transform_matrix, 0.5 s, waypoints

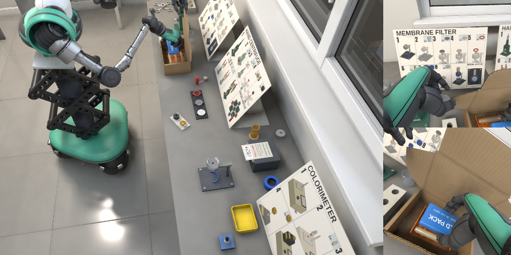R 576 -26 871, 0 17 -99, 100 0 0, 51, tips 14 14 124, 24 80 126, 6 80 126, -10 43 56, -22 41 51. L 654 143 962, 12 -56 -82, -98 -20 -1, 11, tips 15 -29 124, 15 -65 126, 6 -44 74, -10 -40 66, -21 -39 60. Base. Camera 462 -1426 1933, 9 61 -78, 99 -16 -1
right matrix: 0.004 1.000 0.000 0.576 0.986 -0.004 0.166 -0.026 0.166 -0.001 -0.986 0.871; gripper: 0.051; thumb: 0.014 0.014 0.124; index: 0.024 0.080 0.126; middle: 0.006 0.080 0.126; ring: -0.010 0.043 0.056; little: -0.022 0.041 0.051
left matrix: 0.162 -0.979 0.123 0.654 -0.802 -0.204 -0.562 0.143 0.575 -0.008 -0.818 0.962; gripper: 0.011; thumb: 0.015 -0.029 0.124; index: 0.015 -0.065 0.126; middle: 0.006 -0.044 0.074; ring: -0.010 -0.040 0.066; little: -0.021 -0.039 0.060
base: 0.000 0.000 0.000

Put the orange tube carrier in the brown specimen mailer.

right matrix: 0.013 1.000 0.001 0.575 0.986 -0.013 0.166 -0.026 0.166 -0.001 -0.986 0.827; gripper: 0.036; thumb: 0.016 0.032 0.121; index: 0.023 0.072 0.125; middle: 0.006 0.071 0.124; little: -0.021 0.041 0.052
left matrix: 0.162 -0.979 0.123 0.654 -0.804 -0.203 -0.559 0.143 0.573 -0.008 -0.820 0.962; little: -0.021 -0.039 0.059
